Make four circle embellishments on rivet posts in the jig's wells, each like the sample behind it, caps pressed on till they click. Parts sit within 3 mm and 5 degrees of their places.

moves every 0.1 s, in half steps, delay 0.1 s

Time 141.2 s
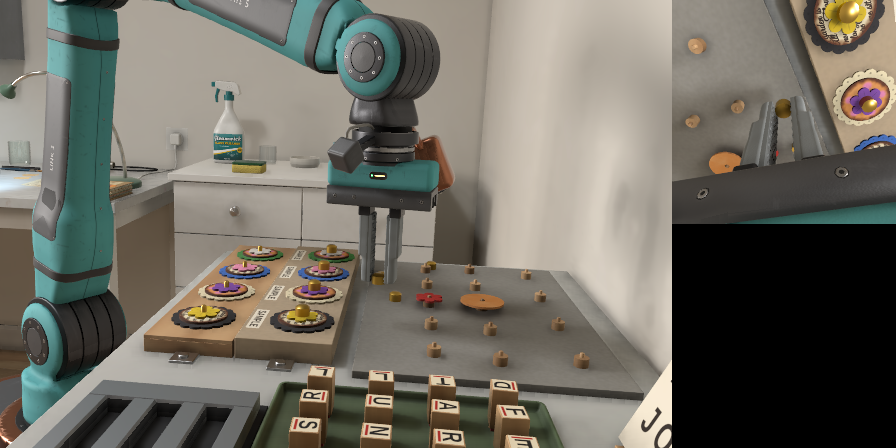C512 R510551422501600500404501527014

R367498480501484502500
R365498481501484502500
R367498480499486503500
R374502482499486503500
R386508484499488503500
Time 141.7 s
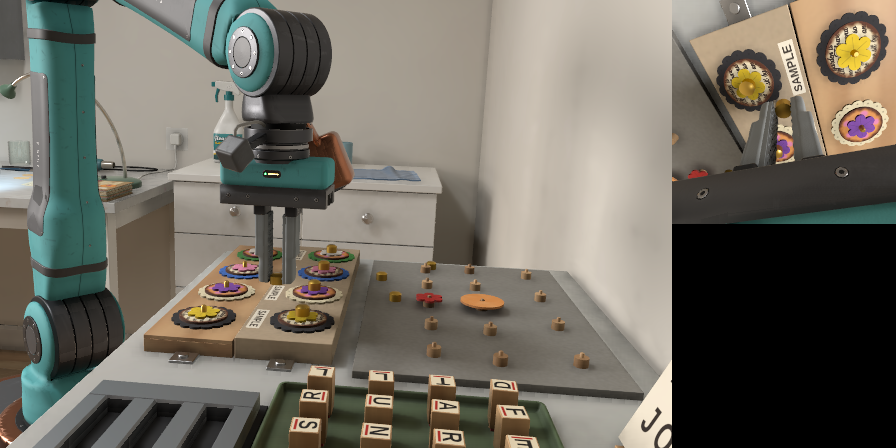C512 R485551418501600501401501517014

R406520486499490503500
R431526489500492500500
R459522495
hold
hold
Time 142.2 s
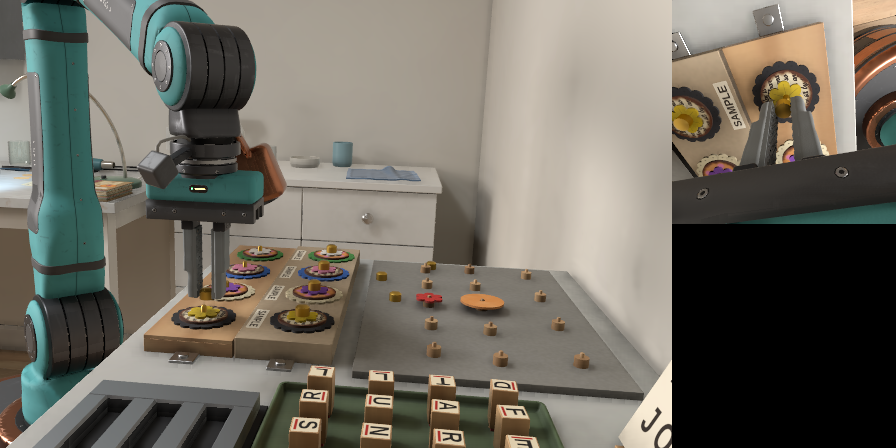C512 R467555415500600500400500510014

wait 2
R498500501
R498504501
R498508501
R498510501
R498510501
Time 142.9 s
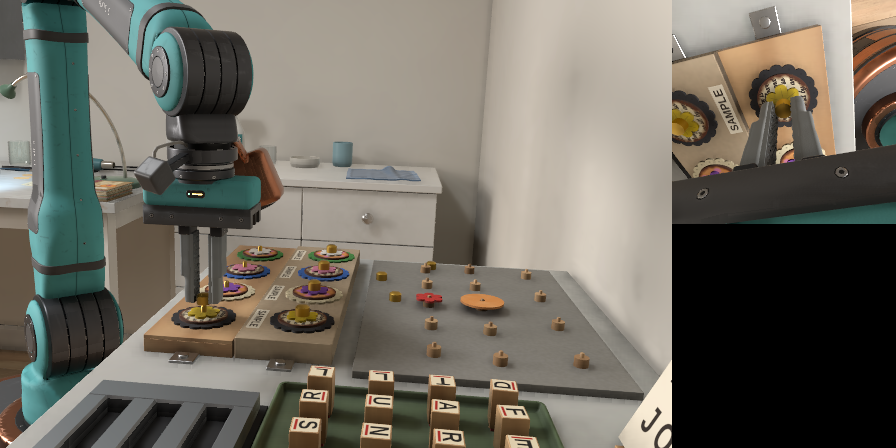C512 R466556415500600500400500509014

R498510501
R499506503
hold
hold
hold
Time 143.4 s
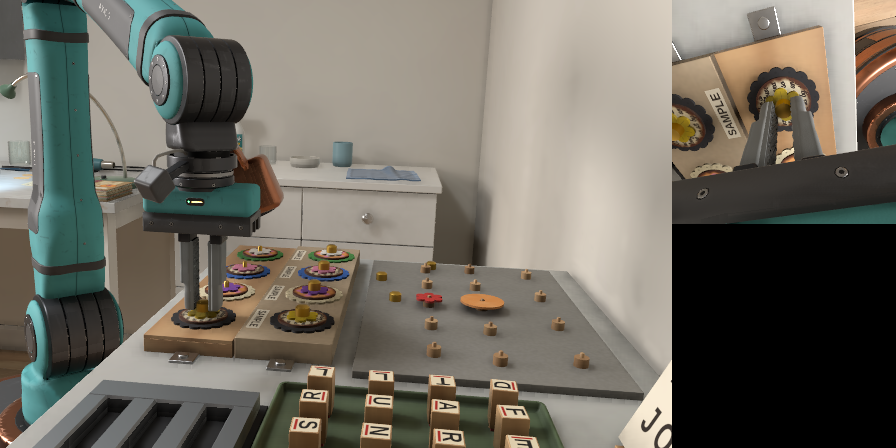C512 R466558415500600500400500509014

hold
hold
R499500503
hold
hold
R498500501500500500510
R498500501500500500509
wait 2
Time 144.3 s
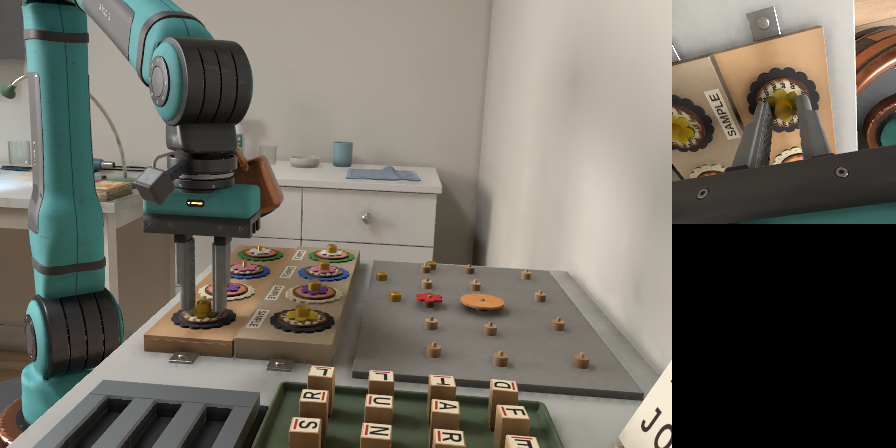C512 R466558415500600500400500509023

R499490503
R499474503
R499468503
R500474500
R500486500
hold
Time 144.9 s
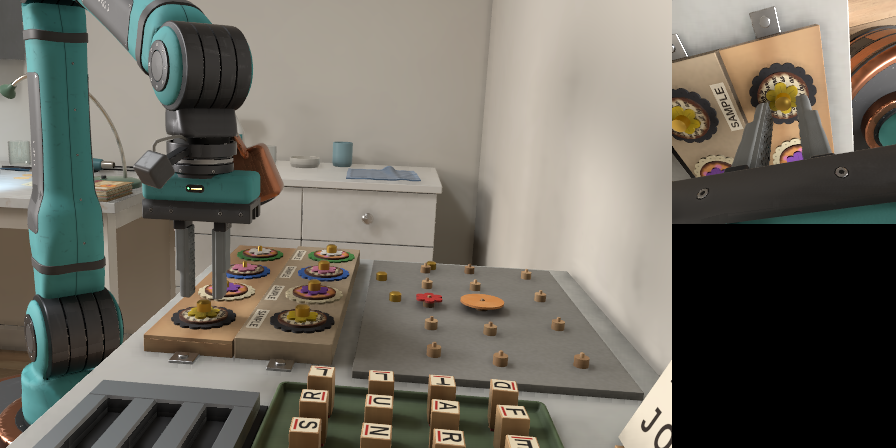C512 R466555415500600500400500509023

hold
R499496503500500500477
hold
hold
R498498501
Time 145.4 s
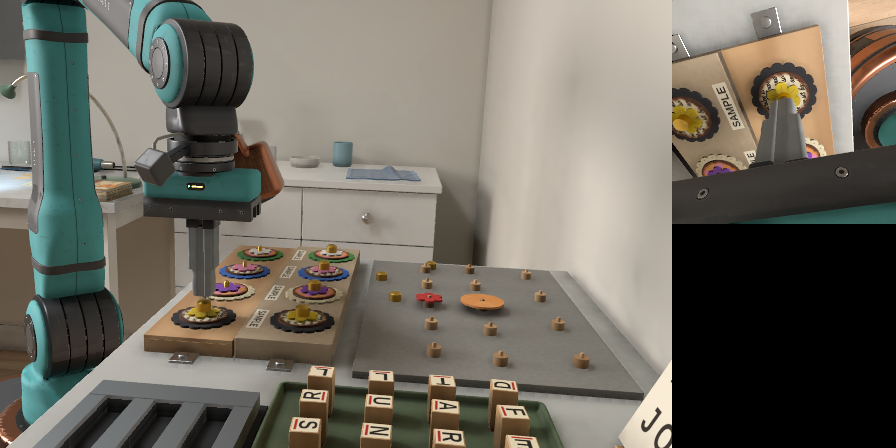C512 R466554415500600500400500509000

R498500501
R498506501
R499512503
R499518503
R499524503
R499526503
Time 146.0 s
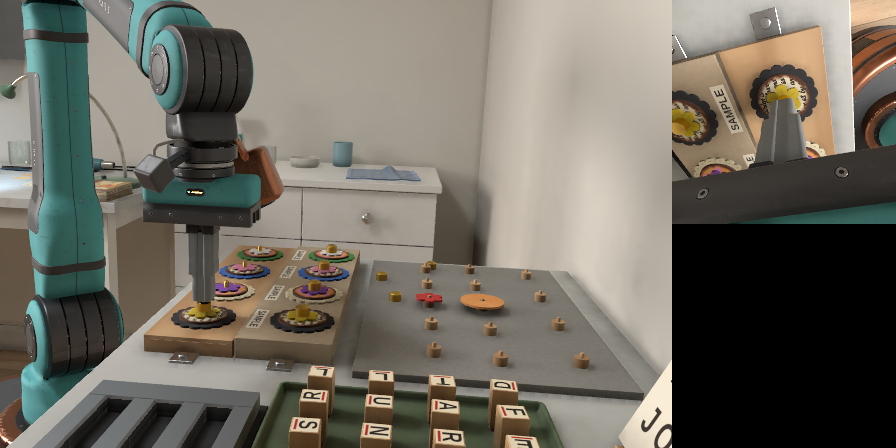C512 R466556415500600500400500509000

R499534503
R499534503
hold
hold
R499496503
R501464504501498502500
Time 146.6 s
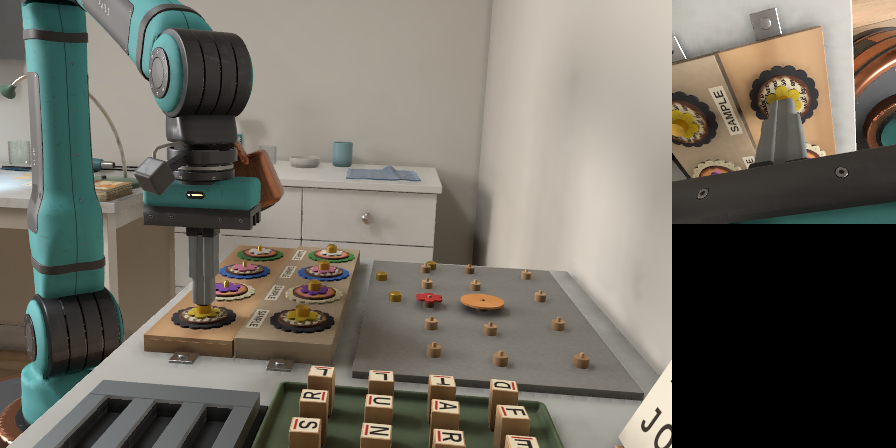C512 R466556415501600499400501509000

R518456512501492502500
R538460525500486500525
R567480542500482500500
R590494552500480500500
R603496558500478500500
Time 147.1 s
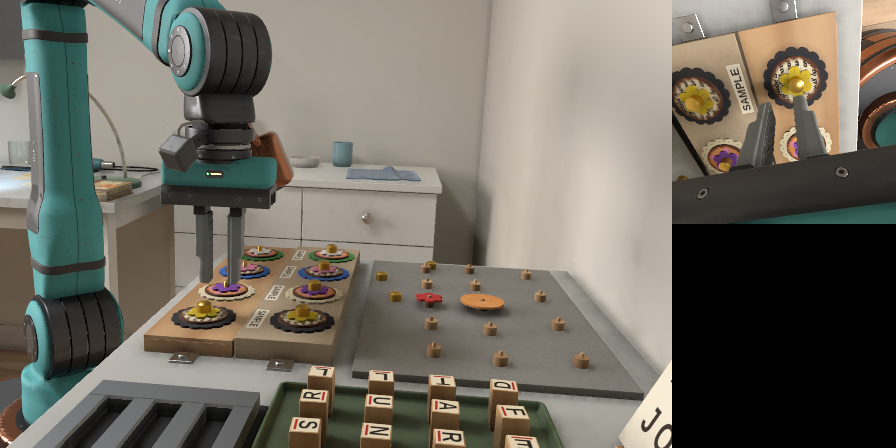C512 R472551418500600500400500503025

R609498562499478498500
R610498564501478497500
R611496565501478497500
R612498563502478499500
R610498564500478500500
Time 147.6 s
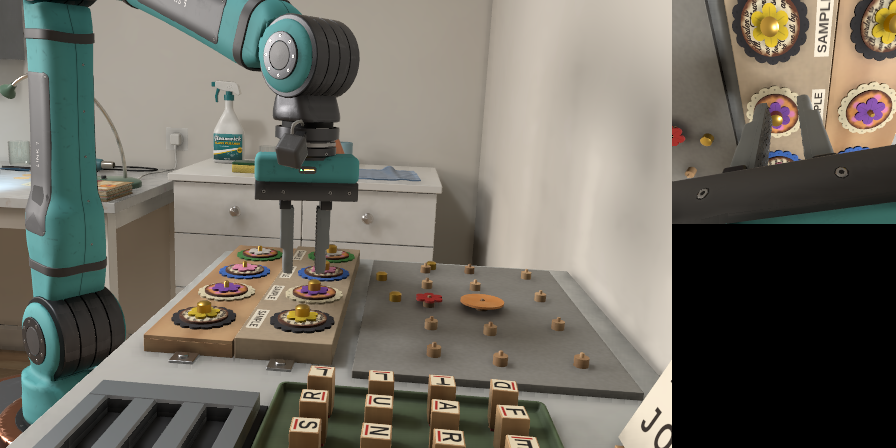C512 R492551429500600500401500490025

R606506559500478500500
R595516554501478497500
R576530545501478497500
R557540533501480497500
R532532520500486500500
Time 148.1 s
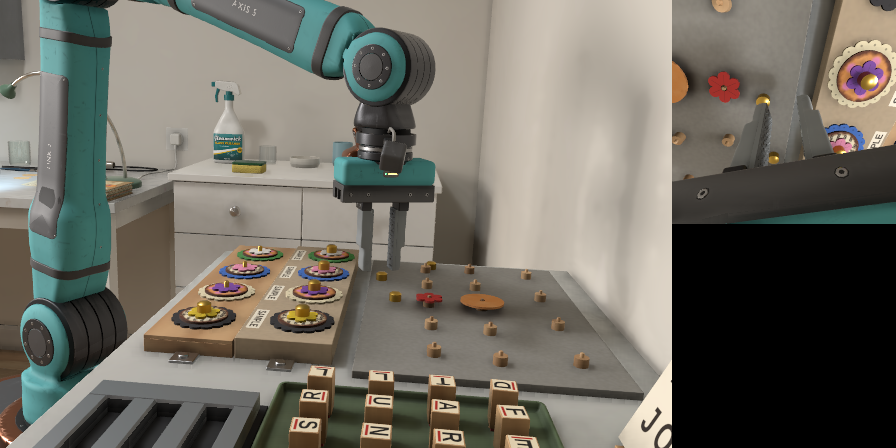C512 R515554441500600500404500472025

R515518509
R501504504
hold
hold
hold
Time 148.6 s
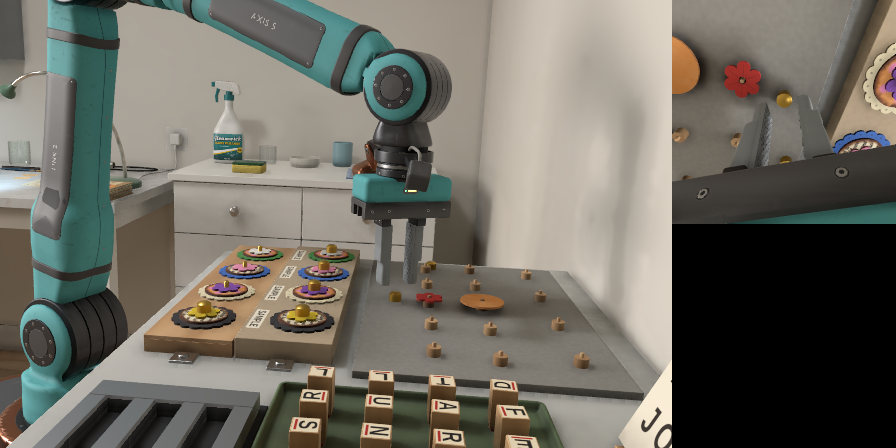C512 R520558444500600500406499467025

hold
hold
hold
R497496499
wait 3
R500514500
R500530500
R500532500
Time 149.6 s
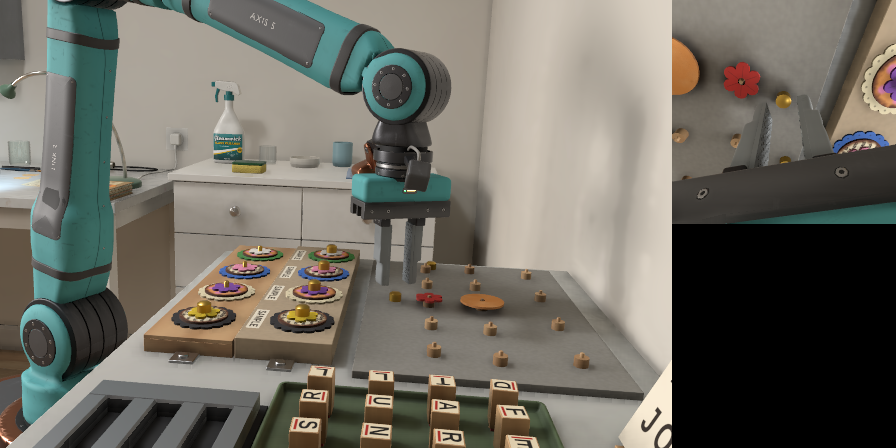C512 R519558443500600500406500467025

R498522501
R499508503
hold
hold
R498498501500500500485
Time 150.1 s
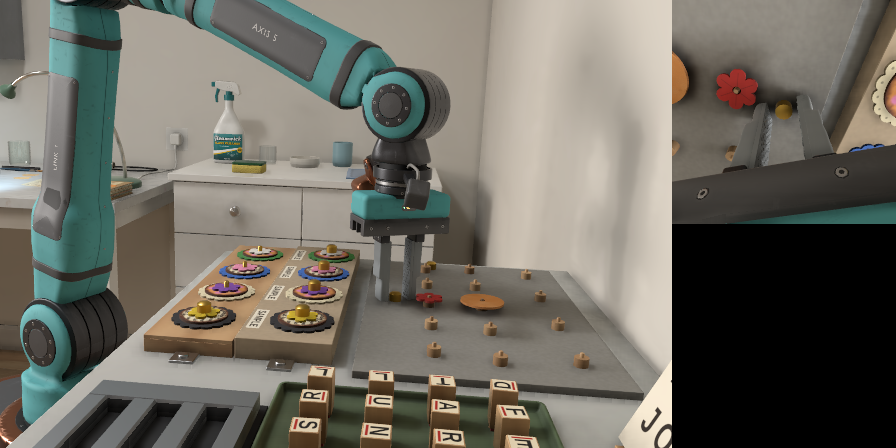C512 R519563443499600500406499467025

hold
hold
hold
R500498500499500498496
R500498500499500498505
hold
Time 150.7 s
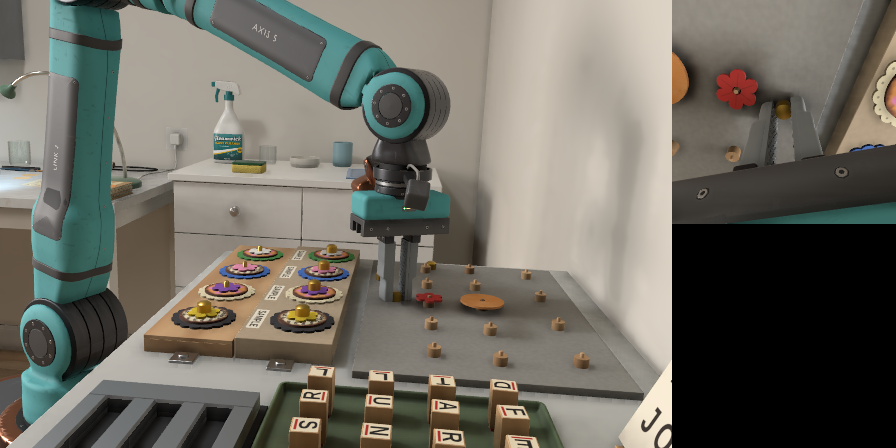C512 R520563443500600500406500467014

hold
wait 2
R498478501
R494458500
R474436500500508500500
R448430495500516500500
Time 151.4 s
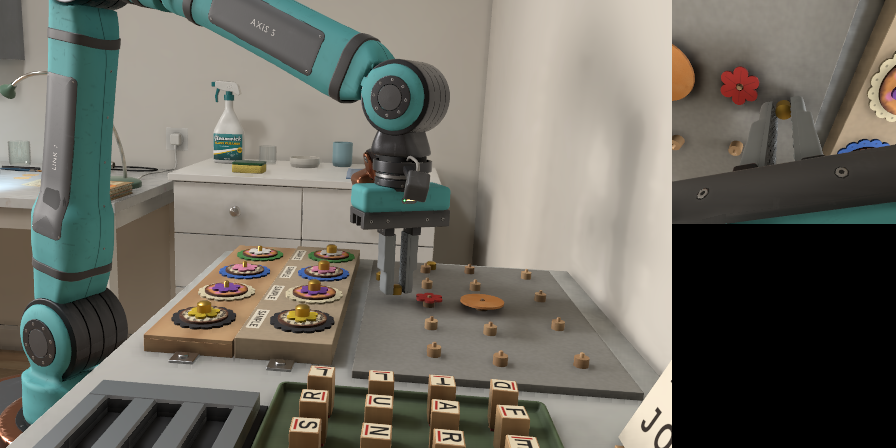C512 R519559443500600500406500467014

R416444491500522500500
R393466487500524500500
R377484485500524500500
R371494485501526502500
R368496484501526502500
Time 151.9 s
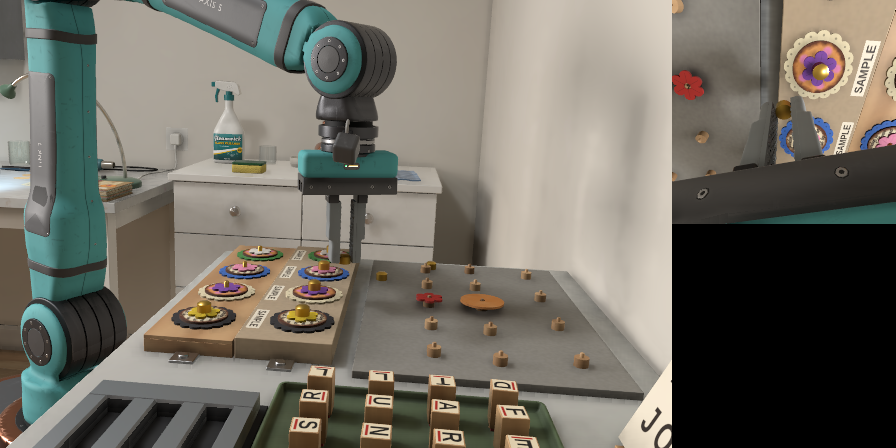C512 R501551441501600500402501482014

R369500486501526502500
R376504486498524501500
R385510488498524501500
R409520489498526501500
R432526493501524502500
